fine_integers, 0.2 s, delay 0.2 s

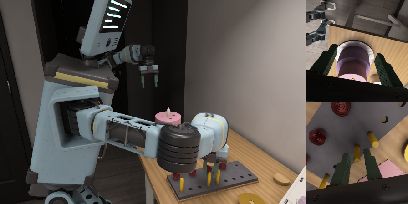R 479 -310 938, 0 0 -100, 84 -55 0, 26. L 403 287 1156, 0 -16 -99, 100 0 0, 70. Base. Camera 72 -913 1478, 27 91 -33, 96 -29 -1
47918,-31011,93836,27603,14957,13,2582,40285,28674,115575,21343,21424,-1732,7000,0,0,0

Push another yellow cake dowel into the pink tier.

47905,-31033,93832,27609,14951,9,1719,40283,28671,115550,21343,21428,-1737,7000,-10,13,0
